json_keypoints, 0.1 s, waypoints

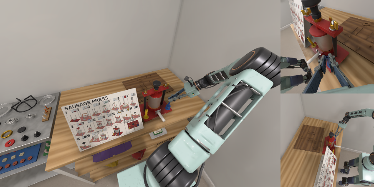R 407 -295 138, 31 64 -71, 90 -44 0, 11. Base. Camera -4 106 710, 67 -25 -70, -36 -93 0
{"arm": {"points": [369.8, -370.9, 223.0, 393.0, -287.8, 138.2, 421.1, -301.4, 138.3]}, "base": [0.0, 0.0, 0.000]}

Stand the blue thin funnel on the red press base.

{"arm": {"points": [370.7, -370.6, 219.6, 395.4, -288.7, 134.3, 420.6, -301.2, 134.2]}, "base": [0.1, -0.2, -0.001]}
